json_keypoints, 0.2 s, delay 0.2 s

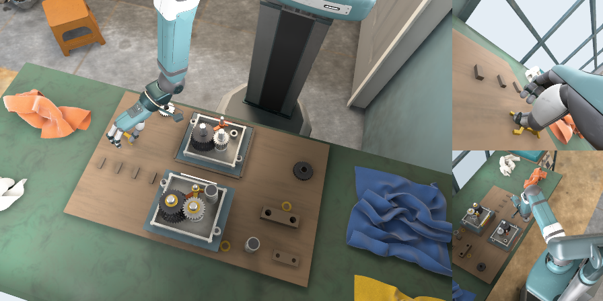R 613 -329 43, 40 -25 -88, 75 -47 47, 28, tips 15 25 124, 24 68 125, 6 68 125. Base. Camera 864 81 858, -38 -13 -92, -38 93 3
{"arm": {"points": [565.6, -299.8, 148.8, 595.0, -318.1, 31.4, 631.0, -340.8, 53.8], "thumb": [15.1, 25.0, 124.1], "index": [24.1, 68.1, 125.1], "middle": [6.1, 68.0, 125.1]}, "base": [0.0, 0.0, 0.000]}

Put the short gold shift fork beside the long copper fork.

{"arm": {"points": [591.8, -325.4, 147.5, 621.3, -344.7, 30.3, 657.5, -368.1, 53.4], "thumb": [15.4, 24.2, 124.3], "index": [24.2, 68.3, 125.1], "middle": [6.1, 68.6, 125.1]}}
